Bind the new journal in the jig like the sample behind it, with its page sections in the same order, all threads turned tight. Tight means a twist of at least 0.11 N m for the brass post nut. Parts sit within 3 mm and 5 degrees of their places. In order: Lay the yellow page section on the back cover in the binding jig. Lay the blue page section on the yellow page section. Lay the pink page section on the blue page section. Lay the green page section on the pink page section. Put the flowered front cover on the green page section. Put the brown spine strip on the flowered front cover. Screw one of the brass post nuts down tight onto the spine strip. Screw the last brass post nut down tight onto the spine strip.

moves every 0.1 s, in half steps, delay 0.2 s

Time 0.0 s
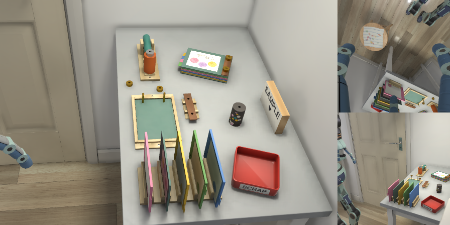C546 R437617322501600500486500599142t500418647i571541647m429541647e364514348

hold
R500508500
R497522499e500522500
R496538500e496542502
R496548500e499554503
R498544501500500500500e501548502
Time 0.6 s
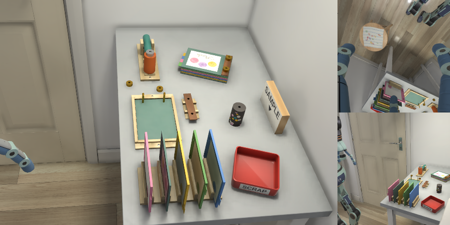C546 R437621322500600500486500599142t500418647i571541647m429541647e364516348

R504542500e501544502
R504536500e498542501
R502534499e496542502
R500532500e495542503
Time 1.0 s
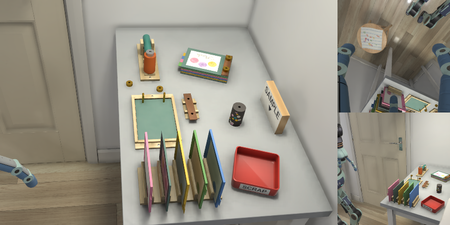C546 R437631322500600500486500599142t500418647i571541647m429541647e364527348

R503522501e493534504
R503506501
hold
hold
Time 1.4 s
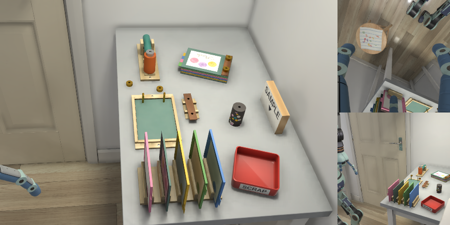C546 R437637322500600500486500599142t500418647i571541647m429541647e363536348

hold
R500502500499500498500
B501501500
B506503500
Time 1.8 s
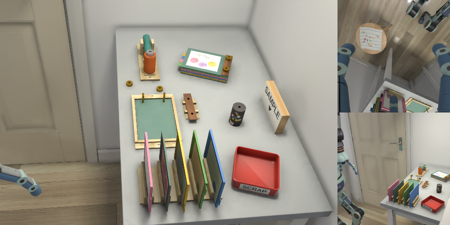C546 R437637322500600500486500599142t500418647i571541647m429541647e363536348

B515507500
B524512500
B532517500
B539521500
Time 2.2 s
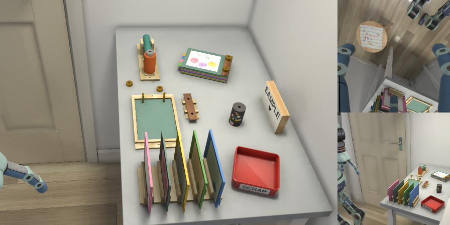C546 R439636324501600499486501599142t500418647i571541647m429541647e366536350

B545524500
B550526500
B555528500
B558530500
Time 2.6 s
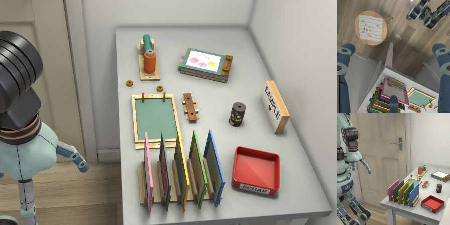C546 R457637337501600499486501599142t500418647i571541647m429541647e381536361

B560532500
B559531500
B558530501
B555528501
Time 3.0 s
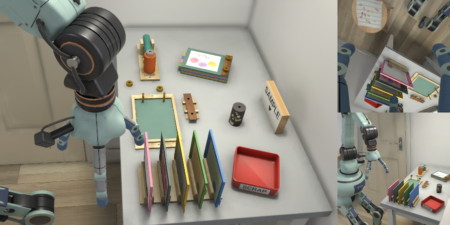C546 R482637354501600499486501599142t500418647i571541647m429541647e404536378

B553527500
B548525500
B541522500
B534518500
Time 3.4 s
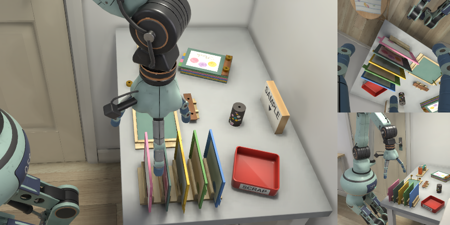C546 R504637370501600499486501599142t500418647i571541647m429541647e427536394

B527514500
B519510500
B510505500
hold
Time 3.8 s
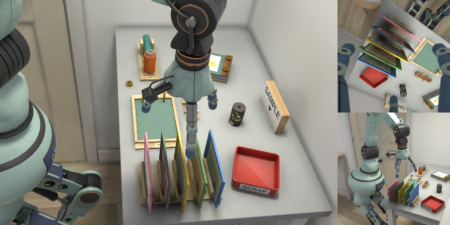C546 R517637380501600499486501599142t500418647i571541647m429541647e442536405

R494498497502500499500
hold
hold
hold
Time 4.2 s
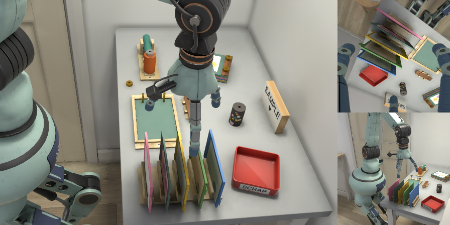C546 R517637380501600500486500599142t500418647i571541647m429541647e444536406

hold
hold
hold
hold
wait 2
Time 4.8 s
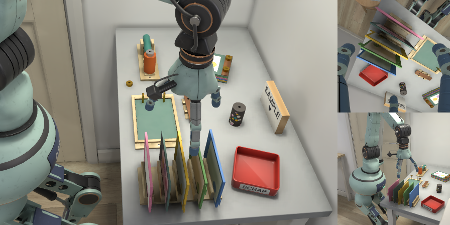C546 R518637380501600500486500599142t500418647i571541647m429541647e444536406

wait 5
R500500500500502500500t500511500i491495500m509495500
R501502497500504500500t500512500i490494500m510494500
R500504496501508497500t500511499i491495499m509495499
R501506493501510497500t500507499i491495499m509495499
R501506493501510497500t500506500i490495500m510495500
R501506493501512497500t500505500i489494500m511494500
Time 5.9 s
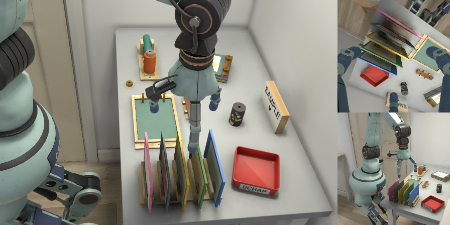C546 R518637380502600500489500599124t500430647i561535647m439535647e444536406

R501506493501512497500t500506500i489494500m511494500
R501506493501510497500t500507500i490494500m510494500
R501506493501510497500t500508500i490494500m510494500
R501506493501512497500t500508500i490494496m510494496
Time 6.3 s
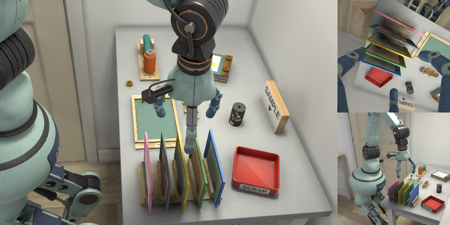C546 R518638378504600501497500600100t500438646i548528647m452528647e444536406

R501506493501512497500t500509500i490494492m510494492
R501506493501512497500t500509500i489493487m511493487
R501506493501510497500t500510498i490494490m510494490
R501506493501510497500t500512492i490494494m510494494
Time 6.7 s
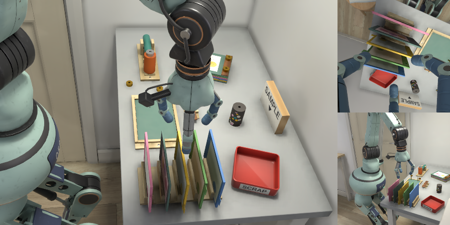C546 R518640377506600501506499600073t500448647i535521643m465521643e444536406

R501506493501512497500t500512489i491495498m509495498
R501506493501512497500t500512489i489494499m511494499
R499506494501512497500t500510494i489494500m511494500
R499506494501512497500t500508497i491495500m509495500
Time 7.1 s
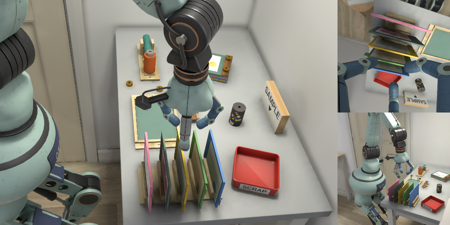C546 R518641375508600501513498599047t500461641i524514633m476514633e444536405

R501506493501510497500t500506499i495497500m505497500
R502506495501510497500t500505499i497498499m503498499
R502506495501512497500t500504500
R501506493503512496500t500512500i499499500m501499500
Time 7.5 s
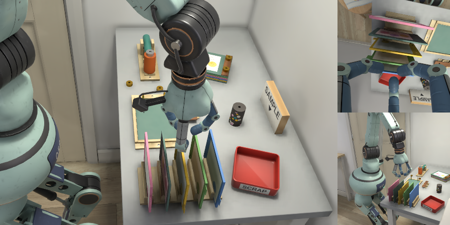C546 R518642374510599501523497597020t500474633i512507633m488507633e444536405

R501508493504510498500t500506498i493496496m507496496
R501510493502508499500t500504500i500500501m501500500
R502512495501508497500t500503498i496498497m504498497
R500516496501508497500t500510495i490494492m510494492
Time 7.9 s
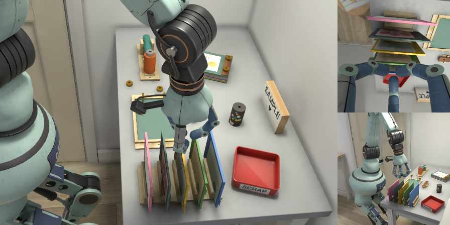C546 R519644372512599502531494595009t500484632i510505632m490505632e445536404

R498518496500506500500t500501500i499500500m500499500
R499520498500504500500t500500502i504503503m495503503
R502524499m495504504
R500526500500502500500
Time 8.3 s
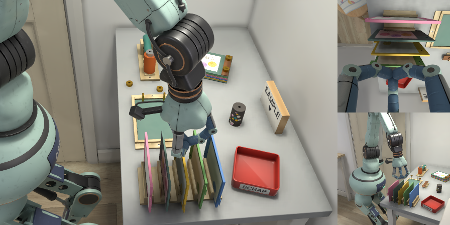C546 R519647371513599502536494593000t500489630i506502629m494502629e447537404

R500528500t500500501
R500526500
R500520500
R500512500
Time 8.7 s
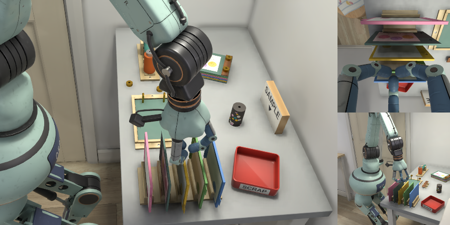C546 R519652371513599502538493592008t500488632i510506632m489506633e450538402

R500506500
hold
hold
hold
